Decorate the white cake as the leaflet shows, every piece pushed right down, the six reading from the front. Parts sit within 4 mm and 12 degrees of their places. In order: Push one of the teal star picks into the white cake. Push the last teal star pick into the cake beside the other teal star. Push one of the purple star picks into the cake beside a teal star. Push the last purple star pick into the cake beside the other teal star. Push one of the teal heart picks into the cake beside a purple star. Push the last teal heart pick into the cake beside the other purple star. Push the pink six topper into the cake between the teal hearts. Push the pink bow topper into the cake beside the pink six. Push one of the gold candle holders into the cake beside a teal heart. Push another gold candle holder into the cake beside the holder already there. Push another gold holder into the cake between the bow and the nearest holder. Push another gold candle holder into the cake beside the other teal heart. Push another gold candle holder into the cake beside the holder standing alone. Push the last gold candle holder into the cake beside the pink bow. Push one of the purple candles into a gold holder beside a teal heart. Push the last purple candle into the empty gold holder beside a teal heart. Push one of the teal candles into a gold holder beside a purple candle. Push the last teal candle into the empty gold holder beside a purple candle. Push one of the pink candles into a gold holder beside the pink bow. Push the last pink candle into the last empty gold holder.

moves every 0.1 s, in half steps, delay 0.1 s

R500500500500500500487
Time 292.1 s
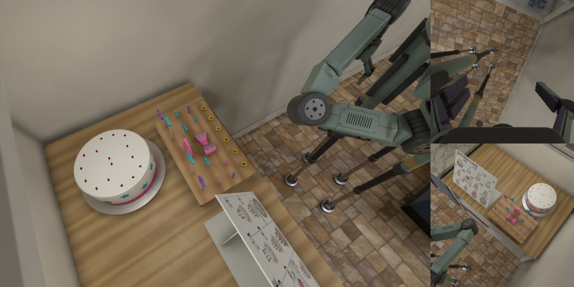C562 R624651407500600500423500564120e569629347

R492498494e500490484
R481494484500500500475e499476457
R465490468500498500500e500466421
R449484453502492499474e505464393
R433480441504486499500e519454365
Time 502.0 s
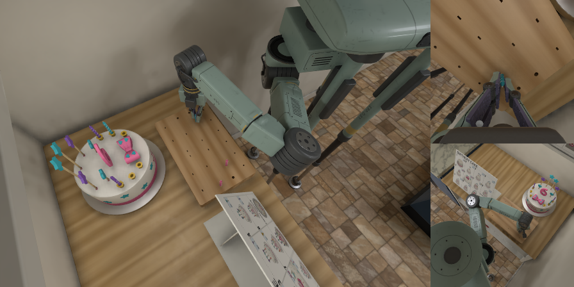C562 R484666369500600500403500524007e550621309

hold
hold
hold
hold
R500486500
R500472500
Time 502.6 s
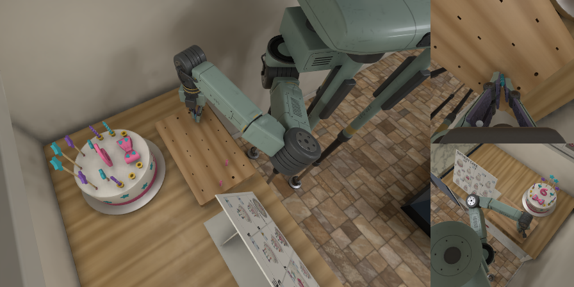C562 R484666369500600500403500524007e550621309

R500458500
R500448500
R497438497
R491434488500500500500e501466510
R477444469e507464511
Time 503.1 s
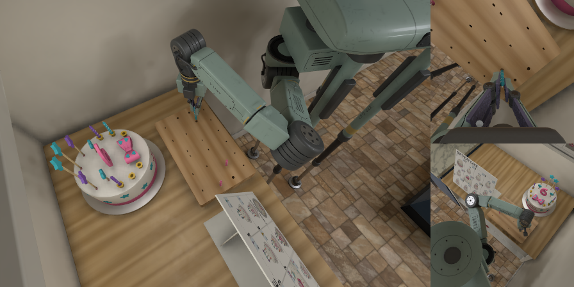C562 R484653368500600500403500524007e549616310

R464458447e512458513
R450466426e506472509
R443468416e493486506
R439470410
R439470410
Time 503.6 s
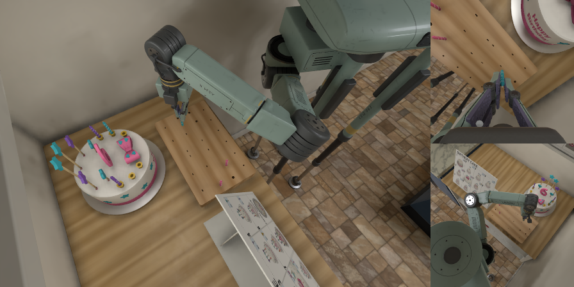C562 R473642352501600501403500524007e550608313

R440470412
R439470410
R440470412
R438470411
R438474413
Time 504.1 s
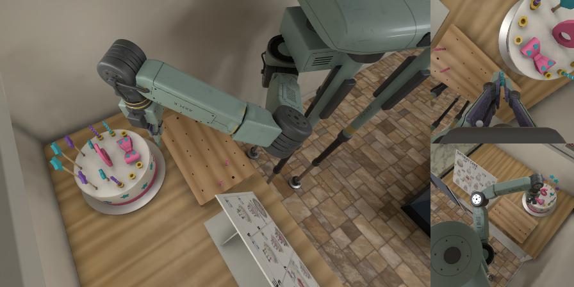C562 R457633329501600502403500524007e540607315

R443480416496498501500
R450490428
R457502439
R467510453
R477514467
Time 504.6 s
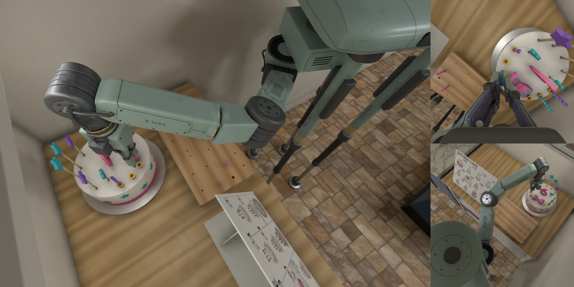C562 R444630311501600501403500523007e526605320

R487512481
R491510490
R497508495
R497506497
R499504498
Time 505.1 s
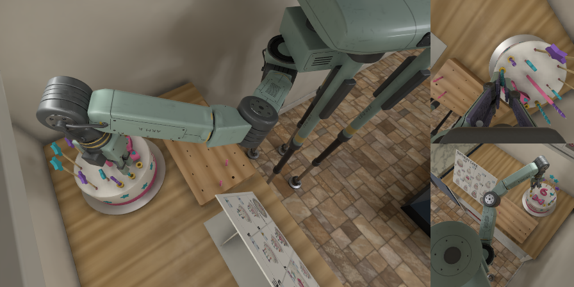C562 R441633306500600500403500523007e522607321

R499502498
hold
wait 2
R501502502
R500504506
R501504510
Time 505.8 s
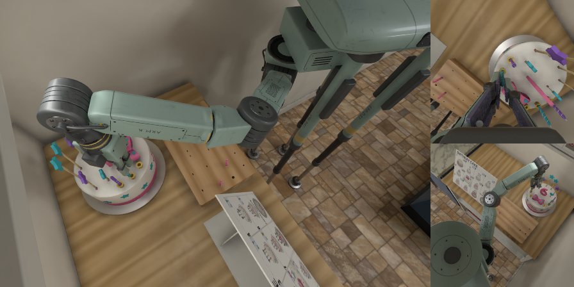C562 R441633305500600500403500523007e522607321

R502506508
R501508504
R500510500
R500510500
R500510500
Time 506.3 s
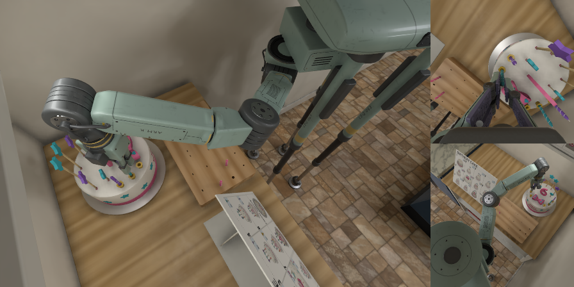C562 R441635307500600500403500523007e523608320

R500510500
R500510500
R500510500
R500510500
R500510500
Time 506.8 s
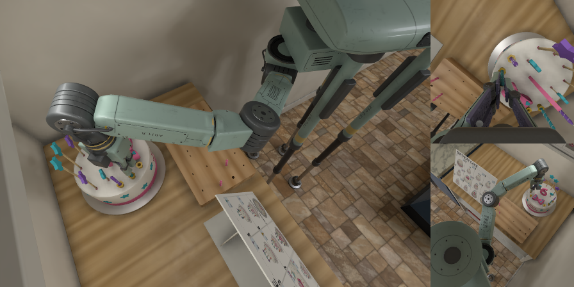C562 R441638307500600500403500523007e524609319

R500508500
hold
R500500500
hold
R500500500500500500511
hold
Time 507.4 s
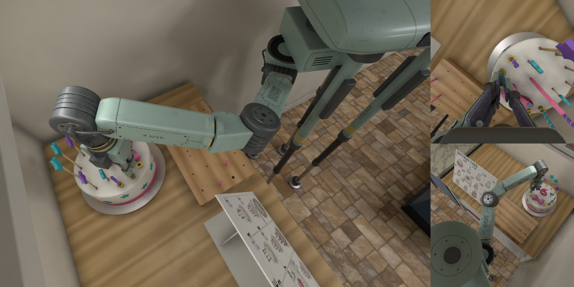C562 R441639307500600500403500523007e524610319

hold
hold
R500498500
R500486500
R500470500
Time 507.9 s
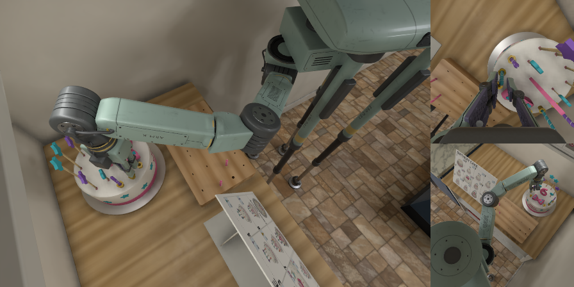C562 R441639307500600500403500523018e524610319

R502452499
R504442501
R517448502
R535466499
R562492498500498500500
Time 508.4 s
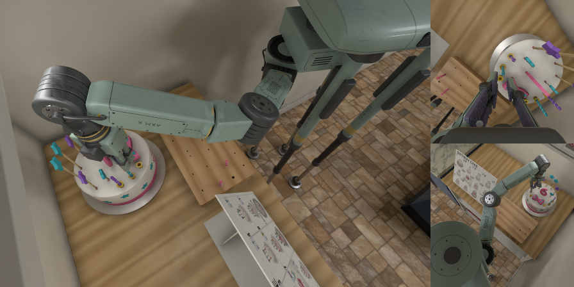C562 R442628307500600500403500523018e523604322

R582516499502494499500
R597532498502484499500
R601536499502476499503
R601538499502468499500e615508480
R599538499502464499504e617490496
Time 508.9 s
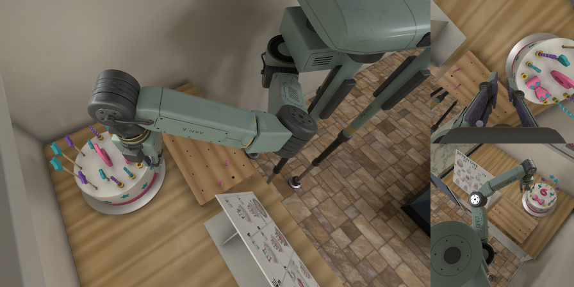C562 R460630307500600500401500516018e546607314

R597538500501464498500e608494503
R598542502501464498500e607506505
R595546500502468499500
R591548499502472499500
R576544499502480499500
